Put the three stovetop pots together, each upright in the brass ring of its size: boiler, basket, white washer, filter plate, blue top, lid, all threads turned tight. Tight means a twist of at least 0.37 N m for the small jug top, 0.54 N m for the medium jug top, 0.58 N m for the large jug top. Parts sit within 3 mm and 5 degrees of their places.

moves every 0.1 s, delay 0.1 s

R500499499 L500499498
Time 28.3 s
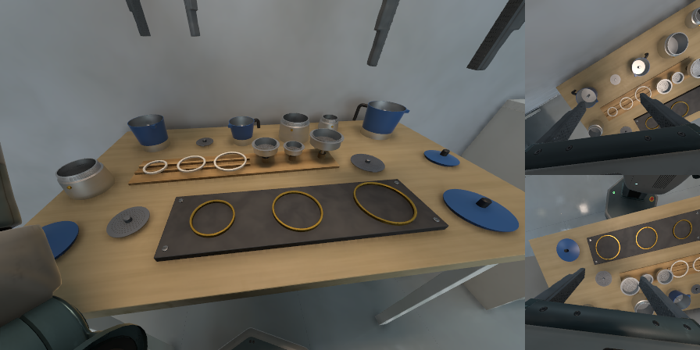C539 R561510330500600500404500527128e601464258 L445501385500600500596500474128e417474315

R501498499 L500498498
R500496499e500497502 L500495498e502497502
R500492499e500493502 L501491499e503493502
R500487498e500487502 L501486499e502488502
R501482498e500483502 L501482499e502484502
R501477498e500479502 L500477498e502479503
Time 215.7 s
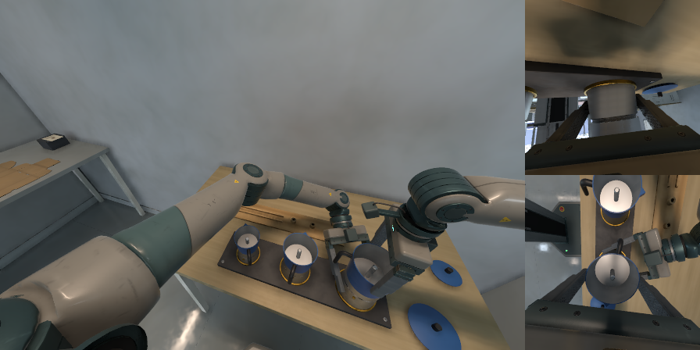C539 R572618301500600500550500587115e651546271 L573649299511548413599501513105e488582343

R498500499500574500500
R498500499500575500500
R498500499500575500500
R498500499500574501500e501499498
R498500499500574501500
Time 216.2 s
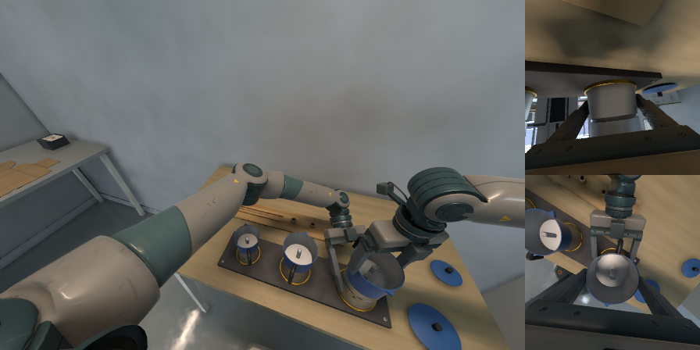C539 R572618301500600500600500497115e651545271 L573648299511548413599500513105e488582343

R498500499500574500500
R498500499500574500500
R498500499501574501500e502499497
R498500499501570501500
R498500499501551500500
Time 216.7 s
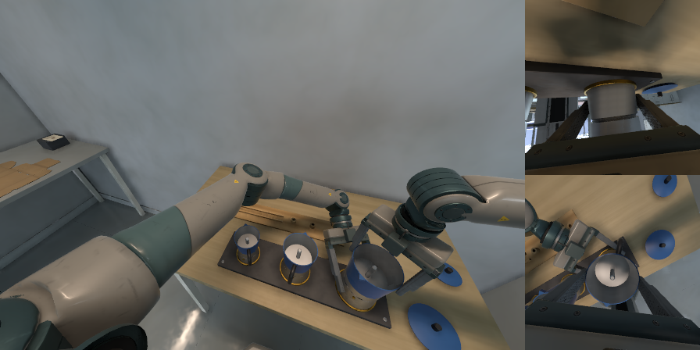C539 R572618301500600500545500411115e651545271 L573649299511548413599500513105e488582343

hold
hold
hold
hold
hold
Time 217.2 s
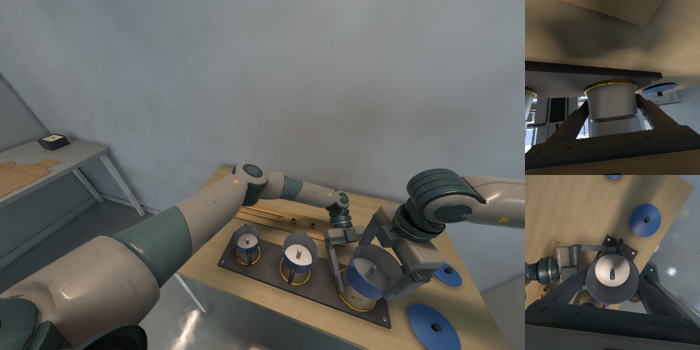C539 R572619301500600500502500400115e650544271 L573649299511548413599500513105e488582343

hold
R499499499500500500500
hold
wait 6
R499499499500500500513
hold
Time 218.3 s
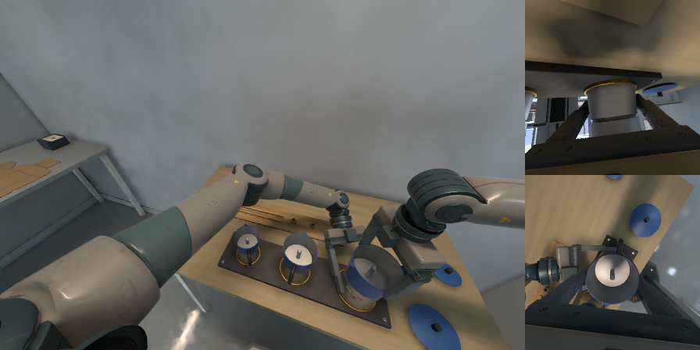C539 R572619301500600500502500400120e651545271 L573649299511548413599500513105e488582342

hold
hold
R498496500500499500500
R498485500500496500500
R498475500501488500500
R498477499501468500500
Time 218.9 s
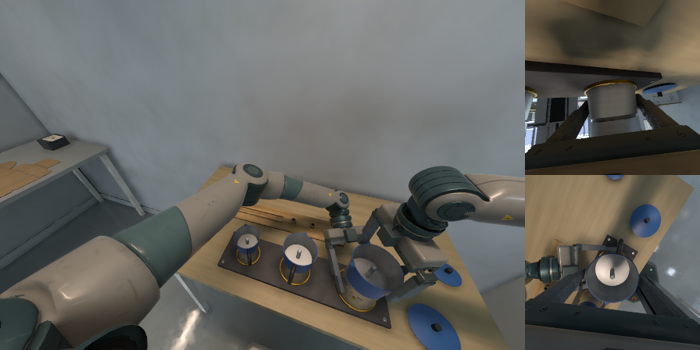C539 R572616301500600500504500400128e651544271 L573649299511548413599501513105e488582342

R498486498500448500500
R498495499500433499500e500502501
R499499500500428499500e500504501
R499499500500427499500
R499499499500427500500
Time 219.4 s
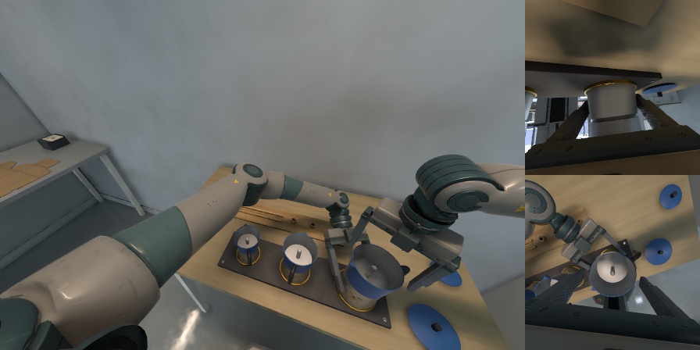C539 R572612301500600500574500433128e651542270 L573649299511548413599501513105e488582343

R498499499500426500500e502506499
R498500499500426500500
R499499499500426500500
R499499499500427499500e500506501
R499499499500427499500
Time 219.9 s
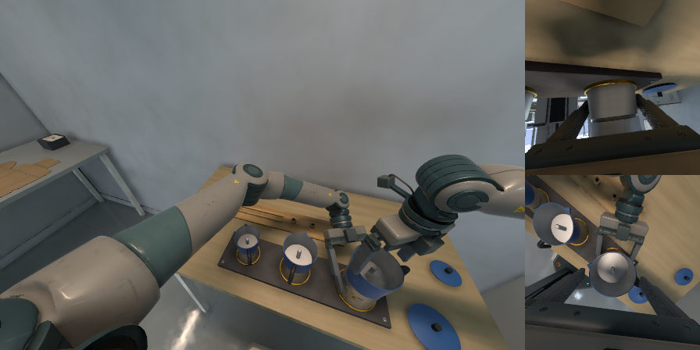C539 R572612301500600500595500532128e651544271 L573649299511548413599501513105e488582343

R498499499500427500500
R498499499500426500500e500505500
R499499499500426500500
R499499499500427500500
R499499499500427500500e501506499
